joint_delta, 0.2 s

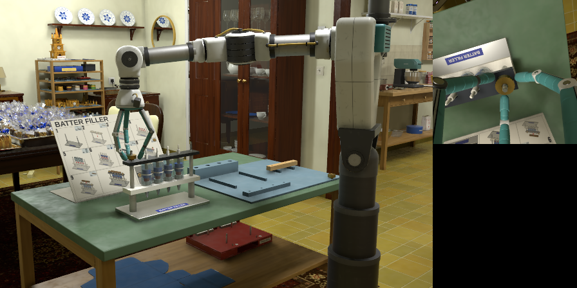R joints 89 -6 -99 33 -83 84 -161, 657 125 192, 0 0 -100, 94 34 1, 37, tips 0 -25 199, 21 12 200, -22 12 200. Torso joints 461. Base. Camera -200 1322 507, 42 -89 -19, -90 -43 0

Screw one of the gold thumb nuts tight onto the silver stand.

R500501500502500500490499t500500500i500500500m500499500 B500500500
